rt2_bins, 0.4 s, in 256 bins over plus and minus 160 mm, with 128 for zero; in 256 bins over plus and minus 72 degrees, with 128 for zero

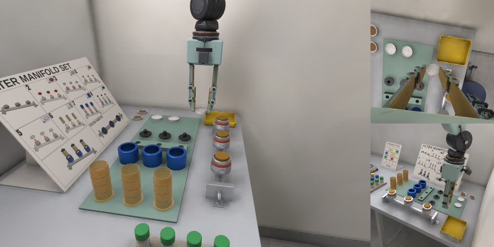R 631 -514 100, 1 -1 -100, -100 -1 -1, 47. Camera 581 267 389, 13 -90 -43, -99 -15 2

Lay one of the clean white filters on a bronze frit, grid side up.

0 83 175 157 128 128 128 190
